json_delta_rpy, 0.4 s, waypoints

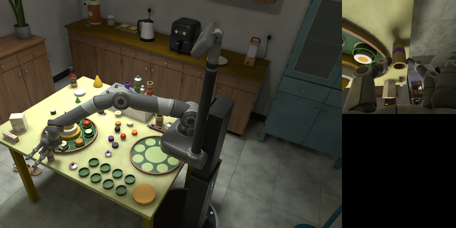R 777 429 927, 41 2 -91, 7 100 6, 37, tips 0 -30 176, 30 124 157, 0 30 178, -30 124 158. Base. Camera -352 1101 2133, 35 -72 -60, -87 -49 8

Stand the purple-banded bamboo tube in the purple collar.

{"arm": {"position": {"x": 0.3, "y": -2.5, "z": 10.9}, "grip": 0.13, "thumb": {"thumb_x": 0.0, "thumb_y": 6.5, "thumb_z": -2.0}, "index": {"index_x": 0.0, "index_y": -9.1, "index_z": 8.1}, "middle": {"middle_x": 0.0, "middle_y": -13.8, "middle_z": -3.6}, "ring": {"ring_x": 0.0, "ring_y": -10.1, "ring_z": 7.9}}, "base": {"forward": 0.9, "left": 0.0, "turn_left": 0.0}}
